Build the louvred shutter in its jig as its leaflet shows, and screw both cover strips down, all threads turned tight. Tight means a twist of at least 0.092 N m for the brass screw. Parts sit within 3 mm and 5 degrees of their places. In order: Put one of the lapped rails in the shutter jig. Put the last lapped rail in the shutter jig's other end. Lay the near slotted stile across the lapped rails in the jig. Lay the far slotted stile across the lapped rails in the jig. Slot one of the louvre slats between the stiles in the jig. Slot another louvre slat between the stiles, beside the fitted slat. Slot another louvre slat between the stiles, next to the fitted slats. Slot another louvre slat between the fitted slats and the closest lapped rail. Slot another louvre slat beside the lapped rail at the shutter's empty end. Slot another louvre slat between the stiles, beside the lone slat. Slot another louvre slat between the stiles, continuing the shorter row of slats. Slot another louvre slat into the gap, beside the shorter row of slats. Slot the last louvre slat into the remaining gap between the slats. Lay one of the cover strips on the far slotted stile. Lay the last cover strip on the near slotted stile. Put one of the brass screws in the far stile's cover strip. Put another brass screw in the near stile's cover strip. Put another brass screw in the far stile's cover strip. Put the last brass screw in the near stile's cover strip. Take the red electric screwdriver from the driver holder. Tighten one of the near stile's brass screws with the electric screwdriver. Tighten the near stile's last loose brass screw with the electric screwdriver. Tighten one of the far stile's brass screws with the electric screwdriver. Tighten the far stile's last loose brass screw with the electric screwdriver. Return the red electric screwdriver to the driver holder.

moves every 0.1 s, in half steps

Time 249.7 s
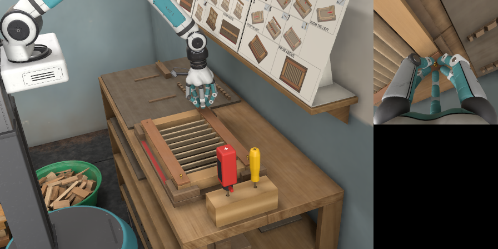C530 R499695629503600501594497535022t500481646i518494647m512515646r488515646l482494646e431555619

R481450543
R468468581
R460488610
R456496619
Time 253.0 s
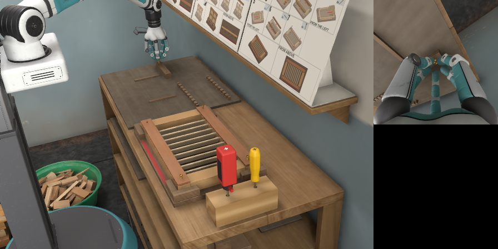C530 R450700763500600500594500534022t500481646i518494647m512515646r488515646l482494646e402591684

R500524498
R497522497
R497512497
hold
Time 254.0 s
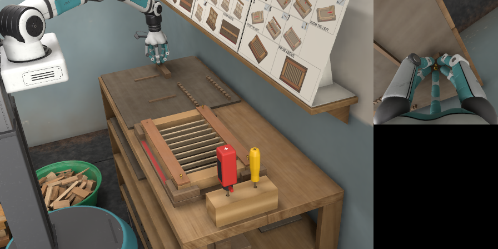C530 R450704763500600500594500534022t500481646i518494647m512515646r488515646l482494646e403595685

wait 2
Rt500502500i497501500m498498500r502498500l503501500
Rt500504500i495502500m497497500r503497500l504501500
Rl505501500
Rt500504500i495502500m497496500r503497500l505501500
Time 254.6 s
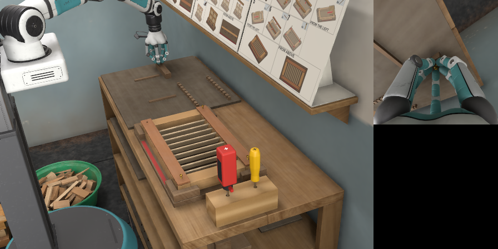C530 R450704763500600500594500534015t500485646i514496647m509513646r491513646l485495647e403595685

Rt500504500i495502500m497496500r502497500l505502500
Rt500504500i495502500r502497500l505502500
Rt500504501i494502500m497496500r502496501l505502500
Rt500504500i493502501m497496499r503496500l506502499
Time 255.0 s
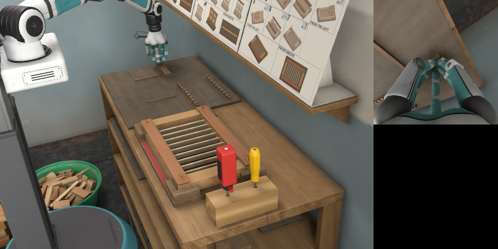C530 R450704763500600500594500534008t500489647i510497648m507510647r492510647l489497648e403595685

Rt500505500m497495500r503495500l503501500
Rt500502499i495501497m498497498r502497498l504501498
Rt500506496i490503492m495493494r506492494l511503493
Rt500509494i484505488m491488491r509488490l517505489
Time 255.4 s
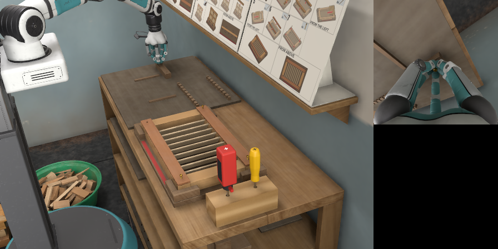C530 R450704763500600500594500534002t500491646i507498647m505507646r494507646l492497647e403595685

Rt500511493i483506488m490487490r510487490l517505489
Ri483504488
R499492496i484505489
R499482496l515506490
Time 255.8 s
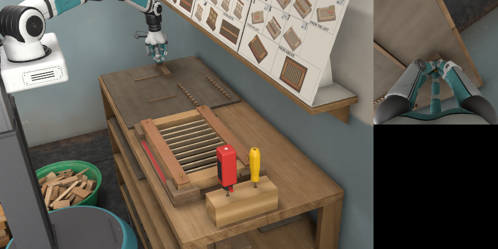C530 R450704763500600500594500534000t500493645i506498647m504506645r495506646l493497646e403594685

R499460496
R497432495
R497422476
R498434445
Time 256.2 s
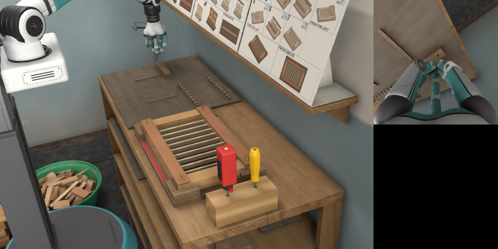C530 R449691760500600500594500534000t500493645i506498647m504506645r495507646l493498646e402583683

R499450416
R498468394
R496484378
R496492367
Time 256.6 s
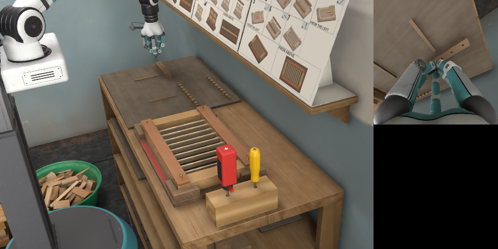C530 R449686737500600501594499534000t500493645i506498647m504506645r495507646l493498646e402561673

R497492365
R497492365i485506490
R496492367
R496492367
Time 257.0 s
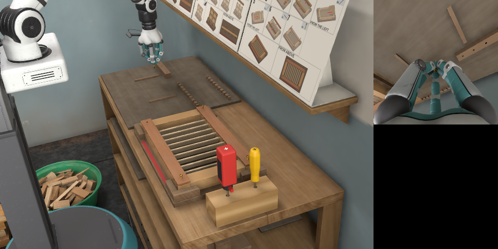C530 R449684709500600501594499534000t500493645i506498647m504506645r495507646l493498646e402547660

R496492367
R498492367
R498492367
R498492367
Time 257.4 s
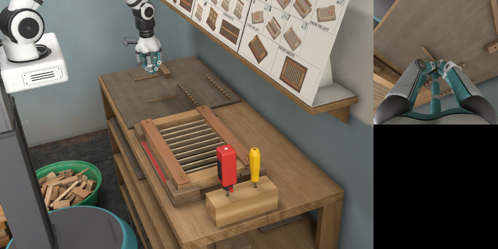C530 R449683681500600501594500534000t500493645i506498647m504506645r495507646l493498646e403537646

R496494367
R496494367
R496492367
R498492367
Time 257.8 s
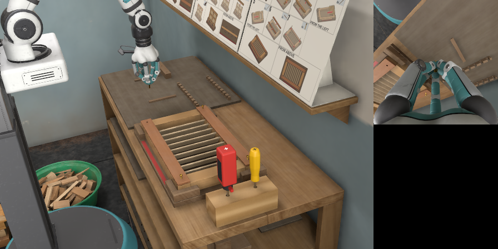C530 R448682653500600501594500534000t500493645i506498647m504506645r495507646l493498646e403531632

R498492367
R498492367
R498494367
R499502371
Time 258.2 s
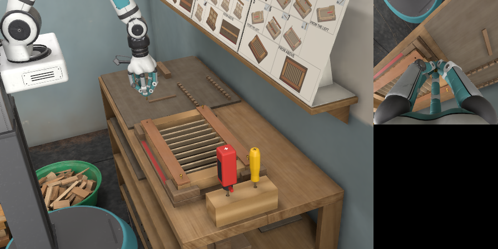C530 R447681625500600501594500534000t500493645i506498647m504506645r495507646l493498646e402528618

R499512383
R499534418
R500550455
R500546484
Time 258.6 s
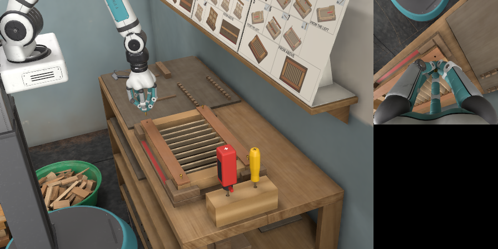C530 R447689610500600501594500534000t500493645i506498647m504506645r495507646l493498646e408531610

R501528494i485504490m491490491l515506490
R500510498
R498502499
hold
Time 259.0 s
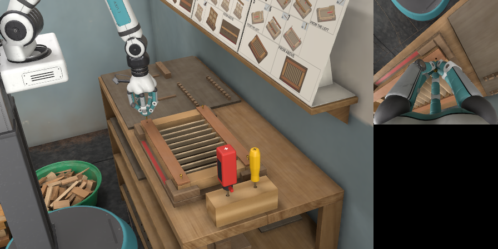C530 R447691610500600500594500534000t500493645i506498647m504506645r495507646l493498646e411533609

hold
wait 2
R498498500
R499500502
hold
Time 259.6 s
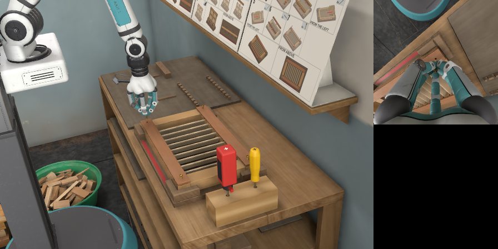C530 R447691610500600500594500534000t500493645i506498647m504506645r495507646l493498646e411533610

hold
R500498498
hold
R498500499
R498506499500500498500
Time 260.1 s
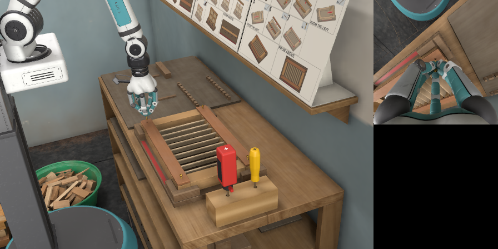C530 R448692610500600500594500534000t500493645i506498647m504506645r495507646l493498646e412534610

R498510499
R498508499
R498508499
R498508499
